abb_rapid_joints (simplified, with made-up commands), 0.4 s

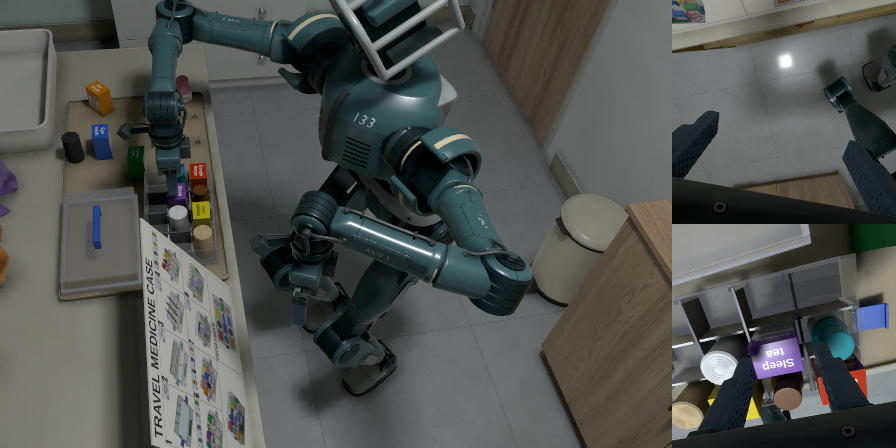R joints 93 47 -90 110 -87 92 -93, 431 -184 912, 0 0 -100, -42 -91 0, 52. L joints 125 62 -106 116 111 -97 7, 381 269 1022, 0 0 -100, -72 -69 0, 110. Torso joints 323. Base. Camera 783 780 2008, -42 -48 -77, -82 57 9
T_ROB_R: MoveAbsJ [93.0,47.0,-89.6,109.6,-87.1,91.7,-92.6], v10, fine, tool0;
T_ROB_R: g_MoveTo 52.3;
T_ROB_L: MoveAbsJ [124.6,62.0,-105.6,115.7,110.9,-97.0,6.7], v10, fine, tool0;
T_ROB_L: g_MoveTo 110.0;
Set_torso [323.4];
Set_base [0.0,0.0,0.0];

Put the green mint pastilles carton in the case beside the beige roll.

T_ROB_R: MoveAbsJ [92.9,57.5,-89.0,106.4,-87.4,92.8,-104.3], v300, fine, tool0;
T_ROB_R: g_MoveTo 61.9;
T_ROB_L: MoveAbsJ [124.4,62.1,-105.7,115.9,110.7,-96.7,6.7], v10, fine, tool0;
Set_torso [325.6];
